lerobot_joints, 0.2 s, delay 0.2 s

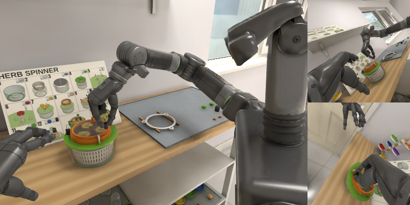R joints 121 40 -84 103 101 -69 15, 497 -70 161, -1 0 -100, 62 79 -1, 2, tips 15 34 124, 16 56 126, 7 45 63, -11 42 56, -22 42 51. L joints 122 65 -109 98 5 48 91, 503 158 181, 15 -75 -64, -12 63 -77, 96, tips 15 12 123, 21 -106 124, 4 -106 125, -13 -107 122, -28 -104 102. Torso joints 171. Base. Camera 182 385 467, 30 -86 -40, -94 -34 2
{"right_j1.pos": 121.0, "right_j2.pos": 40.2, "right_j3.pos": -84.3, "right_j4.pos": 102.7, "right_j5.pos": 101.2, "right_j6.pos": -68.8, "right_j7.pos": 14.6, "right_grip.pos": 2, "right_thumb_x.pos": 14.6, "right_thumb_y.pos": 33.7, "right_thumb_z.pos": 124.1, "right_index_x.pos": 15.9, "right_index_y.pos": 56.4, "right_index_z.pos": 125.7, "right_middle_x.pos": 6.7, "right_middle_y.pos": 44.9, "right_middle_z.pos": 62.9, "right_ring_x.pos": -10.5, "right_ring_y.pos": 42.4, "right_ring_z.pos": 55.9, "right_little_x.pos": -22.1, "right_little_y.pos": 42.2, "right_little_z.pos": 51.0, "left_j1.pos": 121.9, "left_j2.pos": 65.4, "left_j3.pos": -109.4, "left_j4.pos": 98.5, "left_j5.pos": 5.4, "left_j6.pos": 47.7, "left_j7.pos": 91.2, "left_grip.pos": 100, "left_thumb_x.pos": 15.1, "left_thumb_y.pos": 12.0, "left_thumb_z.pos": 123.1, "left_index_x.pos": 21.1, "left_index_y.pos": -105.7, "left_index_z.pos": 124.2, "left_middle_x.pos": 4.0, "left_middle_y.pos": -106.2, "left_middle_z.pos": 125.3, "left_ring_x.pos": -12.5, "left_ring_y.pos": -106.9, "left_ring_z.pos": 121.5, "left_little_x.pos": -28.1, "left_little_y.pos": -104.4, "left_little_z.pos": 102.2, "t1.pos": 170.8, "forward.pos": 0.0, "left.pos": 0.0, "turn_left.pos": 0.0}

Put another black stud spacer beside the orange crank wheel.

{"right_j1.pos": 119.0, "right_j2.pos": 36.2, "right_j3.pos": -84.2, "right_j4.pos": 98.6, "right_j5.pos": 100.5, "right_j6.pos": -67.3, "right_j7.pos": 11.8, "right_grip.pos": 0, "right_thumb_x.pos": 16.0, "right_thumb_y.pos": 46.9, "right_thumb_z.pos": 119.9, "right_index_x.pos": 18.1, "right_index_y.pos": 42.8, "right_index_z.pos": 120.8, "right_middle_x.pos": 6.6, "right_middle_y.pos": 45.0, "right_middle_z.pos": 62.9, "right_ring_x.pos": -10.8, "right_ring_y.pos": 42.6, "right_ring_z.pos": 55.8, "right_little_x.pos": -21.3, "right_little_y.pos": 41.3, "right_little_z.pos": 51.4, "left_j1.pos": 121.9, "left_j2.pos": 65.5, "left_j3.pos": -109.4, "left_j4.pos": 98.6, "left_j5.pos": 5.4, "left_j6.pos": 47.7, "left_j7.pos": 91.1, "left_grip.pos": 100, "left_thumb_x.pos": 15.1, "left_thumb_y.pos": 12.0, "left_thumb_z.pos": 123.1, "left_index_x.pos": 21.1, "left_index_y.pos": -105.6, "left_index_z.pos": 124.2, "left_middle_x.pos": 4.0, "left_middle_y.pos": -106.2, "left_middle_z.pos": 125.3, "left_ring_x.pos": -12.5, "left_ring_y.pos": -106.9, "left_ring_z.pos": 121.5, "left_little_x.pos": -28.1, "left_little_y.pos": -104.4, "left_little_z.pos": 102.2, "t1.pos": 170.8, "forward.pos": 0.1, "left.pos": 0.0, "turn_left.pos": 0.0}
